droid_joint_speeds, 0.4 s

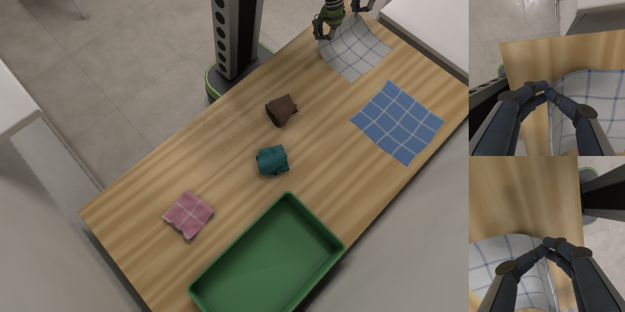R joints -48 -12 105 -29 -76 -118, 325 -7 851, -11 2 -99, -97 20 11, 0, tips 0 -6 144, 12 3 146, -12 3 147. L joints 0 -24 114 9 -58 164, 350 210 851, -11 3 -99, 97 -23 -11, 0, tips 0 5 145, 12 -7 147, -12 -6 147. Torso joints 732. Base. Camera 640 -835 1750, -22 24 -94, 72 69 1

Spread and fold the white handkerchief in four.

[0.24, 0.16, 0.06, 0.22, -0.15, -0.37, 1.00, 0.000, 0.000, 0.000, 0.000, 0.000, 0.000, 0.000, 0.000, 0.000, -0.03, 0.25, 0.01, 0.00, -0.41, -0.03, 1.00, 0.000, 0.000, 0.000, 0.000, 0.000, 0.000, 0.000, 0.000, 0.000, 0.000, 0.000, 0.000, 0.000]
